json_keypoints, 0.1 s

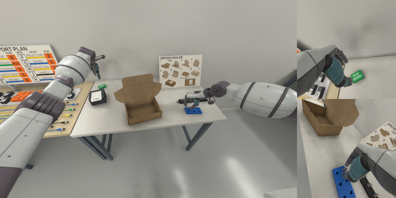R 640 -382 900, 0 -1 -100, 77 64 0, 9, tips 22 37 153, 23 80 155, 9 53 87. L 1023 355 997, 0 -1 -100, -88 -48 0, 61, tips 21 -17 153, 30 -99 154, 6 -99 154. Base. Head -7 45. Camera 176 -10 1483, 70 -9 -71, -12 -99 0
{"right": {"points": [640.1, -381.5, 1019.5, 629.1, -391.4, 899.6, 651.3, -372.8, 899.5], "thumb": [21.6, 36.9, 152.9], "index": [23.3, 79.6, 155.0], "middle": [8.9, 52.8, 87.5]}, "left": {"points": [1022.3, 356.3, 1116.7, 987.3, 336.2, 996.7, 1058.0, 374.8, 996.6], "thumb": [21.2, -17.5, 153.0], "index": [30.0, -98.5, 154.2], "middle": [5.6, -98.5, 154.4]}, "base": [0.0, 0.0, 0.000], "head": [-0.121, 0.786]}

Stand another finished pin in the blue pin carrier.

{"right": {"points": [649.1, -397.7, 1044.5, 637.1, -408.6, 924.6, 661.6, -388.0, 924.5], "thumb": [21.6, 35.1, 152.9], "index": [23.4, 80.6, 154.9], "middle": [8.9, 54.9, 92.5]}, "left": {"points": [1022.2, 356.4, 1117.0, 987.1, 336.2, 997.0, 1058.0, 374.9, 996.9], "thumb": [21.3, -17.3, 153.0], "index": [30.0, -98.7, 154.3]}}
